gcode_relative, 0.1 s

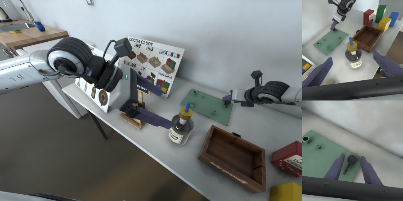R 670 -347 54, 65 -3 -76, -5 -100 0, 50. L 395 18 227, 23 -72 -66, -95 -30 0, 128. Camera 150 14 492, 70 12 -70, 17 -99 0

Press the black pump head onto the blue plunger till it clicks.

T1 G91 G1 X1.5 Y-0.3 Z-6.2 A0.0 B0.1 C1.1 S50.5
